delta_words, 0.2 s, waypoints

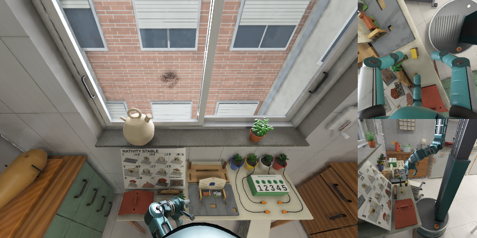R 8 871 192, 22 97 8, -81 23 -53, 69, tips 0 -43 152, 37 22 152, -37 21 152. Base. Head 25 43. Camera 999, 0 68 73, 100 0 0

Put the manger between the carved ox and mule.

R left 11 down 9 near 4 tipnear 4 ccw 2 tipright 1 open 1t500500500i500500500m499501500 B500500500
